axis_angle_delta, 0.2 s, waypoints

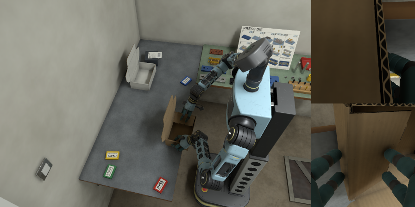R 367 -130 69, 29 36 -89, -4 93 36, 56, tips 19 -36 131, 19 36 132, -19 36 131, -19 -36 131. L 391 74 32, 69 -3 -73, 5 100 0, 4, tips 19 13 128, 19 -8 126, -19 -7 129, -19 12 129. Base. Camera 249 813 1462, 19 -58 -79, -97 -24 -6

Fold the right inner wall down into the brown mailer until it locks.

right position: 0.3 0.3 -0.9; rotation: -0.76 -0.60 -0.26 10.6; gripper: 5.6; thumb: 0.0 -0.1 0.0; index: 0.0 0.0 -0.1; middle: 0.0 0.0 0.0; ring: 0.0 0.0 0.0
left position: 0.0 0.0 -0.1; rotation: -0.63 -0.77 0.12 0.3; gripper: 0.0; thumb: 0.0 -1.0 -0.5; index: 0.0 0.8 -0.4; middle: 0.0 2.6 -1.6; ring: 0.0 -2.5 -1.4
base: 0.0 0.0 0.0
